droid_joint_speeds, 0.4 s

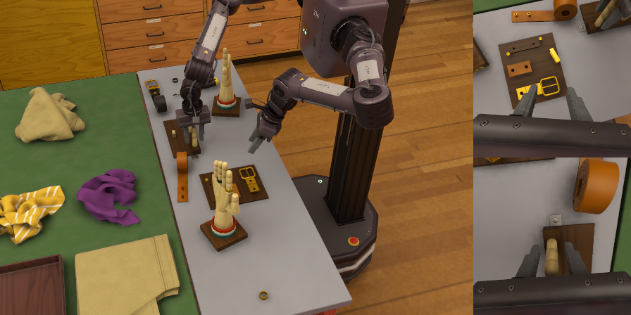R joints 93 -7 -126 58 -60 21 69, 546 25 56, 0 0 -100, 100 1 0, 39. L joints 103 73 -119 139 -56 -27 -52, 392 207 144, 41 -14 -90, -33 -95 0, 46. Torso joints 740. Camera 808 1482 1295, -20 -71 -67, -96 27 1

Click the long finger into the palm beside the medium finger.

[-0.03, -0.02, -0.02, -0.04, 0.01, 0.00, -0.01, 1.00, 0.00, 0.00, 0.00, 0.00, 0.00, 0.00, 0.00, 0.58, 0.000]
